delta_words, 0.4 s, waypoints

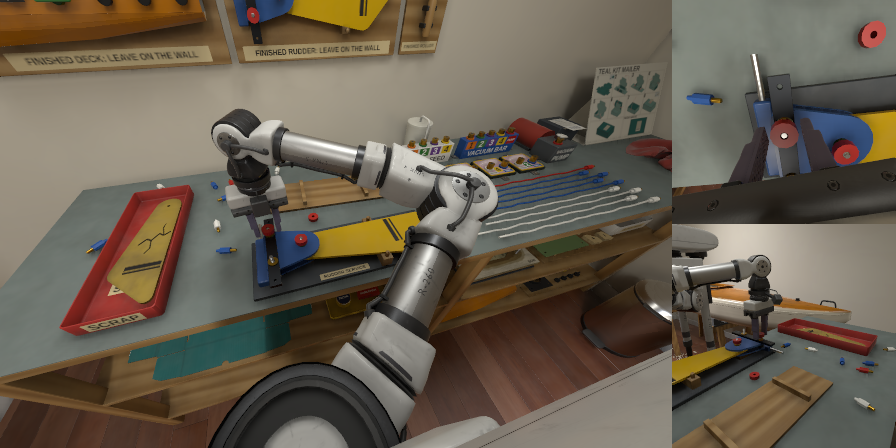R -161 387 373, 0 100 0, 92 0 38, 38. Base. Camera 474, 0 71 71, 100 0 0

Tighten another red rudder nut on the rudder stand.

R right 1 ccw 19 close 38 B500500500
